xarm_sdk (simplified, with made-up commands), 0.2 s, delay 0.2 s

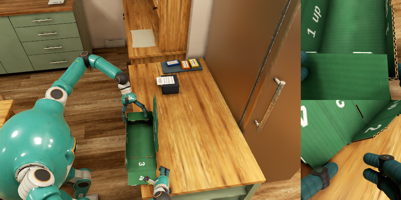R 579 -190 887, 10 75 -65, 52 51 68, 32, tips 0 -25 146, 12 24 146, -12 24 147. L 494 160 922, 20 -62 -76, -96 4 -28, 112, tips 0 65 146, 12 -63 147, -12 -65 146. Base. Camera 490 -683 1898, 8 70 -71, 99 -14 -3
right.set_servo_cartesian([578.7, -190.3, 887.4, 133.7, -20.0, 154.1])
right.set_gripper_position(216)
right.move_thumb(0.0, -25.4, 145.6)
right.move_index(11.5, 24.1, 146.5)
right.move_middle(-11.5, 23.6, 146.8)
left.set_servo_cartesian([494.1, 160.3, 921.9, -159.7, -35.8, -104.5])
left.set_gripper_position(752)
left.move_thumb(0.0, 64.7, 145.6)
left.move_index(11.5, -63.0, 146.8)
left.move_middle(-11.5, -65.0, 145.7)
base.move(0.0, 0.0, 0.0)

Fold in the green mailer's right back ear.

right.set_servo_cartesian([595.4, -170.8, 885.5, 135.7, -9.0, 166.9])
right.set_gripper_position(131)
right.move_thumb(0.0, -19.1, 144.6)
right.move_index(11.5, 19.0, 146.0)
right.move_middle(-11.5, 17.3, 145.9)
left.set_servo_cartesian([492.9, 160.6, 913.8, -162.2, -36.1, -103.0])
left.set_gripper_position(651)
left.move_thumb(0.0, 62.4, 145.6)
left.move_index(11.5, -63.3, 146.8)
left.move_middle(-11.5, -49.9, 148.7)
base.move(0.1, 0.0, 0.0)
